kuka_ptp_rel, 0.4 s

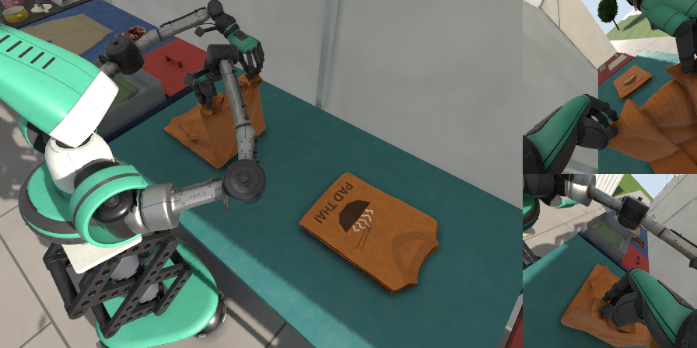R joints 106 35 -63 98 115 -86 -27, 443 -20 281, 1 0 -100, -11 99 -1, 1, tips 14 34 124, 21 50 126, 3 50 126, -13 49 122, -28 49 109. L joints 116 17 -89 43 139 -73 -58, 652 10 279, 4 -26 -96, -12 96 -27, 1, tips 18 -42 123, 29 -58 125, 4 -58 126, -12 -54 122, -27 -54 109. Torso joints 179. Base. Camera 70 -755 902, 39 50 -77, 75 -66 -5

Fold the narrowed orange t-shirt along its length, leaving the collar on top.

R: PTP_REL {A1 -0.75, A2 -5.56, A3 -3.57, A4 0.06, A5 -4.85, A6 2.32, A7 3.39}
R: GRIP(0.0)
L: PTP_REL {A1 -3.80, A2 8.64, A3 1.37, A4 9.17, A5 -1.00, A6 2.33, A7 -1.66}
L: GRIP(0.0)
